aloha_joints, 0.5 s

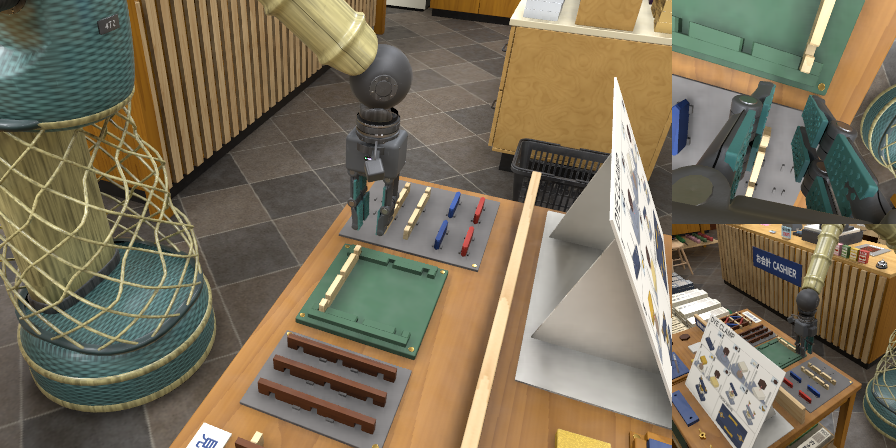R joints 125 15 19 85 -34 -46 115, 857 -220 61, 1 0 -100, -100 2 -1, 28. Torso joints 599. Camera 1062 -937 575, -29 76 -58, 93 36 2
[2.173, 0.266, 0.325, 1.487, -0.590, -0.808, 1.998, 0.25, 0.599]

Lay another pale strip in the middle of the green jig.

[2.135, 0.131, 0.386, 1.431, -0.544, -0.819, 2.091, 0.25, 0.598]
